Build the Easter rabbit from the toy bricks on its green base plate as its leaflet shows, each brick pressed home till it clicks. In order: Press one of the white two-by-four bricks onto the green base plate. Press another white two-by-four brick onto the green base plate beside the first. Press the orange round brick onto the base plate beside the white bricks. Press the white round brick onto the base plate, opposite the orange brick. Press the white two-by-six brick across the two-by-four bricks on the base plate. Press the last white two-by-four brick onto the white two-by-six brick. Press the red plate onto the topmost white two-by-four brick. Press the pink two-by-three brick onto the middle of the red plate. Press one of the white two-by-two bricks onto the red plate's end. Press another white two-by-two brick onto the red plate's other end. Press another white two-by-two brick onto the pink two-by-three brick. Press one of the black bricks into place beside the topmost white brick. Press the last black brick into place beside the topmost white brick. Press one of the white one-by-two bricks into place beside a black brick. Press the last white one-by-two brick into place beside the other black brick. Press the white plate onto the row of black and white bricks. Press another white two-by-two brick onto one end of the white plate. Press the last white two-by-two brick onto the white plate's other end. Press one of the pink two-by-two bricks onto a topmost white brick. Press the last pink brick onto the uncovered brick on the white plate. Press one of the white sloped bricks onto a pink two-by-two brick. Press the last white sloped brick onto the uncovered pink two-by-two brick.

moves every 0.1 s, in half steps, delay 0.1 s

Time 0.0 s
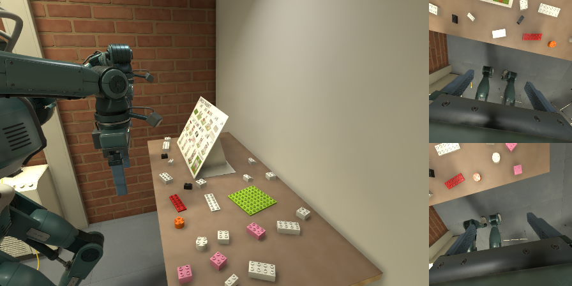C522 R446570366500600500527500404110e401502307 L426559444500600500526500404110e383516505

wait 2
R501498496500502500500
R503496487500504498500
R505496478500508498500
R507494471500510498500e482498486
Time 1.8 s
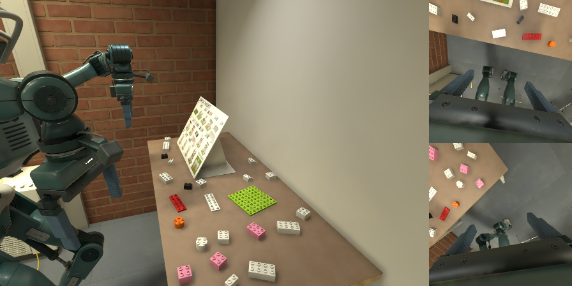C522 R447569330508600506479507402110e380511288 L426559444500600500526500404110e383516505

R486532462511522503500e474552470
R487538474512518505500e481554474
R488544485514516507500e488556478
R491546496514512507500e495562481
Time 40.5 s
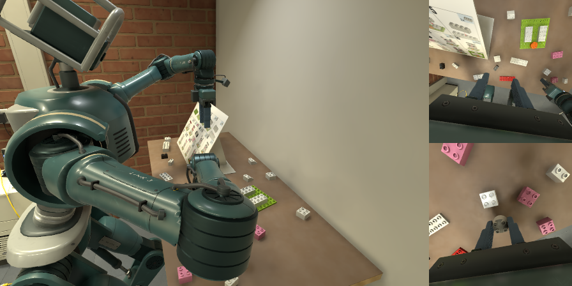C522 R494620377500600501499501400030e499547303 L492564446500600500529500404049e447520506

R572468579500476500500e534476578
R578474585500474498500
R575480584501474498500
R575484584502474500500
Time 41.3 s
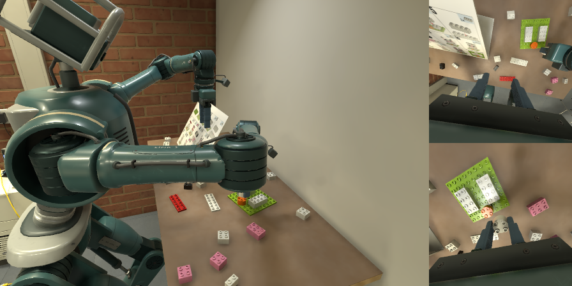C522 R526611412500600500535500406030e510543337 L492564447500600500529500404049e447520506

R572506579501476498500
R563514568501480498500
R551522553500484498500
R536526534500488498500
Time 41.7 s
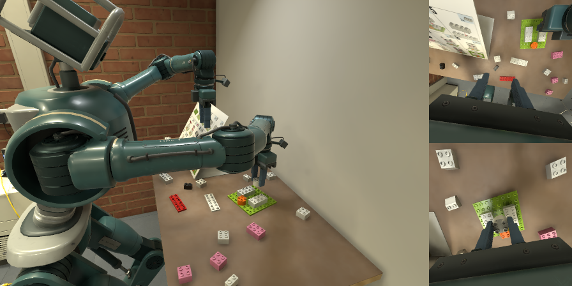C522 R540613428500600500550501413030e509547358 L492564447500600500529500404049e447520506

R521524519501492498500
R510520508
R505512503
R502506500
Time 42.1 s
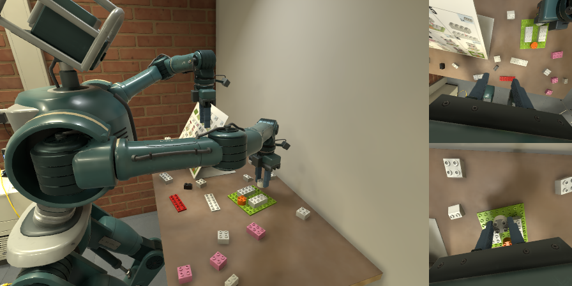C522 R544617432500600501554501416030e506551367 L492564446500600500529500404049e447520506

R500502500
hold
R500502500
hold
hold
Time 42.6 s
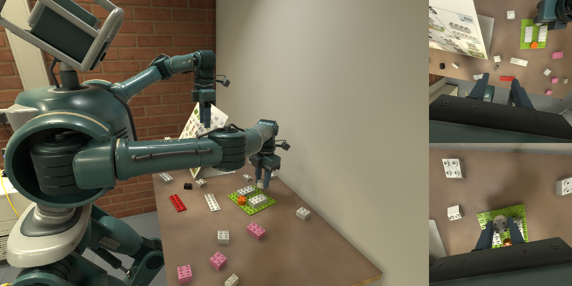C522 R544618432501600501554500416030e506551367 L492564447500600500529500404049e447520506

hold
R500508498499500502500
R498516499
R498528499498500500500
R500536500
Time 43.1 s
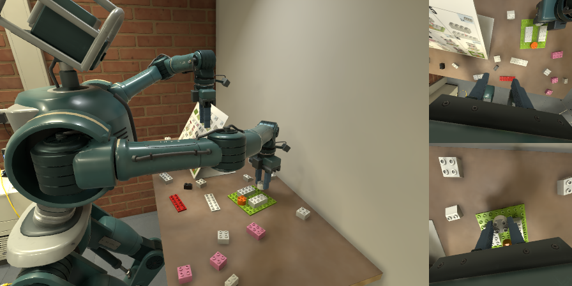C522 R544620431499600500554500416030e506553368 L492564447500600500529500404049e447520506

R502530501
R504518501
R504508499
R504504499
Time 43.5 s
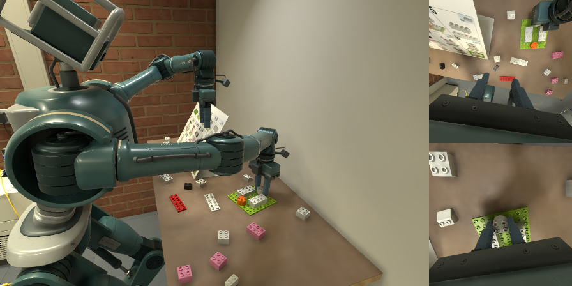C522 R544625431500600500554500416030e505555370 L492564447500600500529500404049e447520506

R502502501
R501502504
R499502504
R497502503
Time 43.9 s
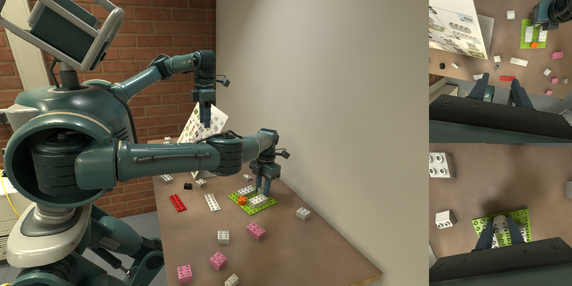C522 R545626432500600500554500416030e505556370 L492564447500600500529500404049e447520506

R496504499
R497504497
R499508496
R501512498
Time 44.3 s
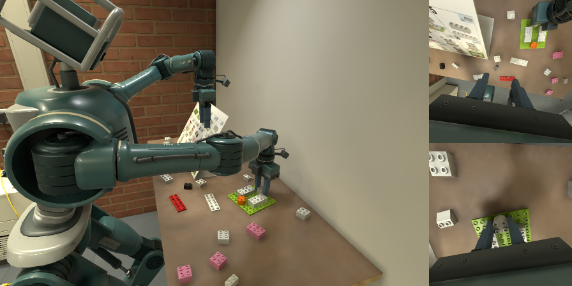C522 R544626432500600500554500416030e505556370 L492564447500600500529500404049e447520506

R502518500
R502522500
hold
R501516498
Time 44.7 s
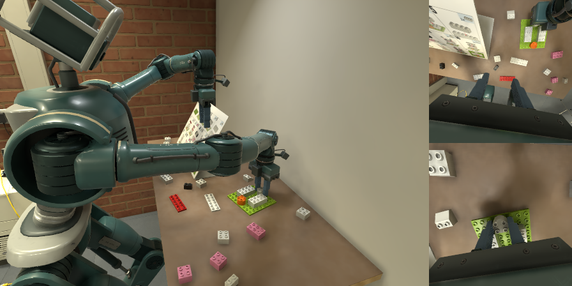C522 R544627432500600500554500416030e504556371 L492563446500600500529500404049e447520506

R501508498
R501502498
R501500498
hold
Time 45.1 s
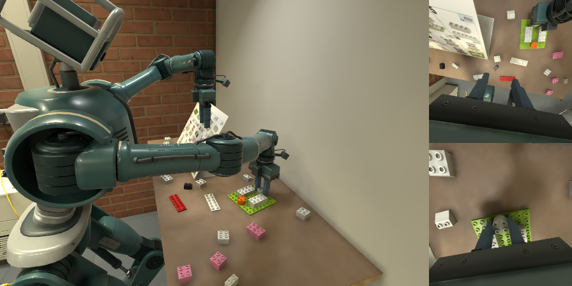C522 R544627432500600500554500416030e505556370 L492564447500600500529500404049e447520506

hold
hold
R500500500500500500510
hold
hold
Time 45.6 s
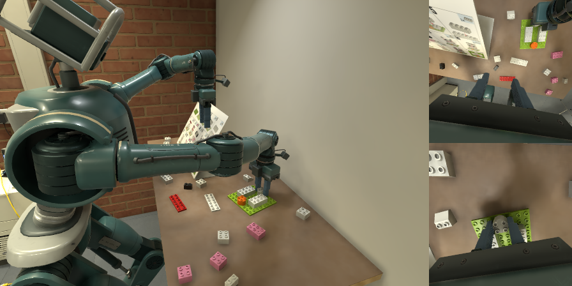C522 R544627432500600500554500416032e505556370 L492564447500600500529500404049e447520506

hold
R500492500 L495504505500498500500
R500476500 L488510518500492500500
R491460498500502500500 L480516534500486500500
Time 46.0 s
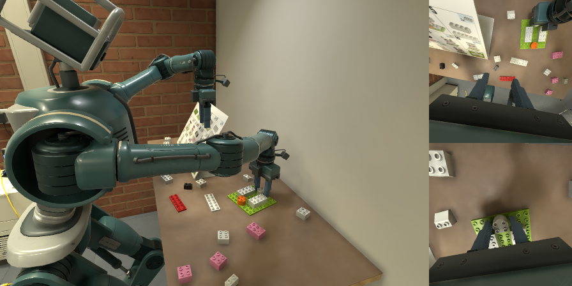C522 R544626431500600500554500416040e505556370 L492564447500600500529500404049e447520507

R477448491500506500500 L471522549500480500500
R452450481500508500508 L462530561500476500500
R424458470500512500500 L453536574500470500500
R406470462500512500500e516466424 L449540581500466500500
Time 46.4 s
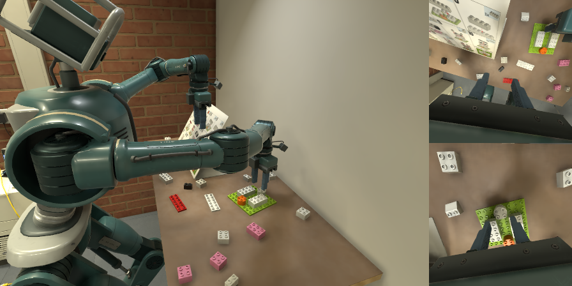C522 R539617430500600500551500414046e508550363 L486568457500600500542500409049e438524515

R401480459499512502500e509472432 L449540581500466502500
R396488458499514502500e505480441 L449540583500466502500
R398492458499514502500e503484454 L449540581500466500500
R399494460500514500500e500482461 L449542581500466500500
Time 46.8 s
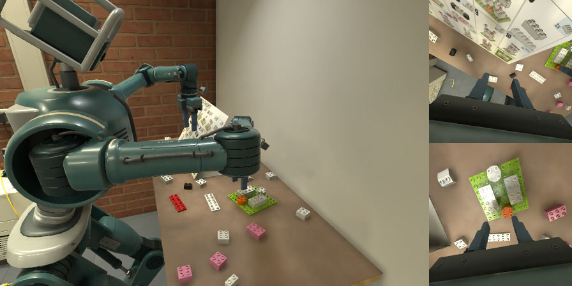C522 R516611420500600500542500409048e510543345 L474578476500600500565500424049e415533527

R397498460500514500500 L449542581500466500500
R401498461500512502500 L449542583502466501500
R415498466499510502500 L449542583502466501500
R436500475499508502500 L451542581500466500500
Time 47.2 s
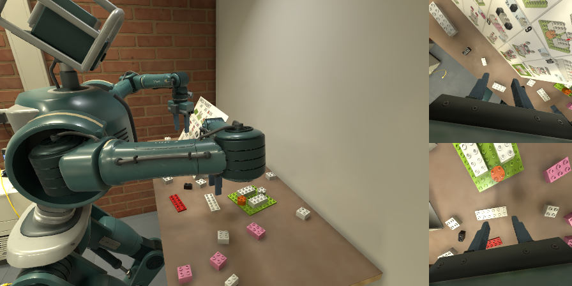C522 R497610413501600501534500406048e510541340 L464586492500600500581500441049e399540529

R454502483499506502500 L451544581500466500500
R470502489500504500500 L451544581500466500500
R486500495500502500500 L451544581502466500500
L451546581502466500500
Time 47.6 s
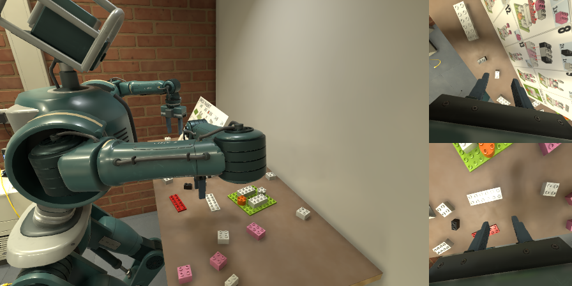C522 R486610409501600500529500404048e510541339 L452596511500600500594500466049e376548526

L452548578500466502500e445518477
L452550580500466500500e453518479
L452552580500466500500e458516480
L456552571500468500500
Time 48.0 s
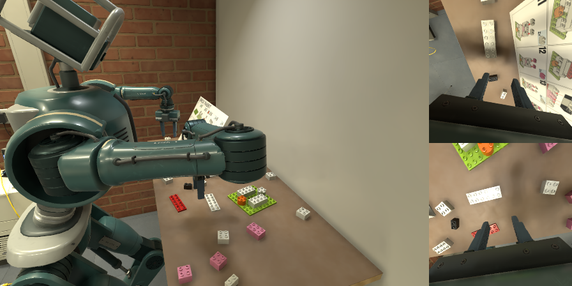C522 R486610409500600500529500404048e510540339 L441607529500600500600500490049e365551521

L465548558502472500500
L472542544502478500500
L481536530502484500500
L490526517500490500500
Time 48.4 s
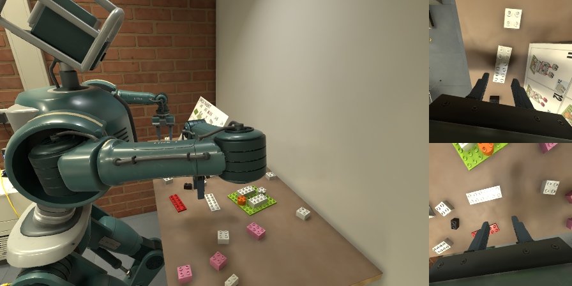C522 R486610409500600500529500404048e510540339 L434617540500600500600500509049e362552520

L496518509
L499510504
hold
L500502500
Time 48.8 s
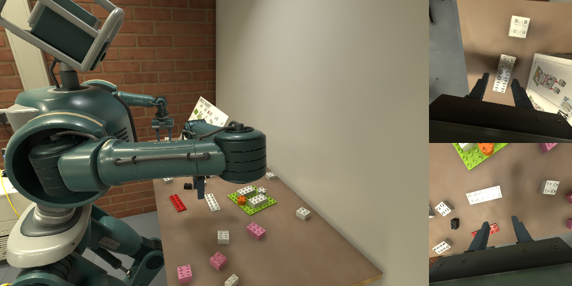C522 R486610409500600500529500404048e510540339 L433620542500600500599500512049e362552520

hold
hold
hold
L505512503
L512524505502500500500
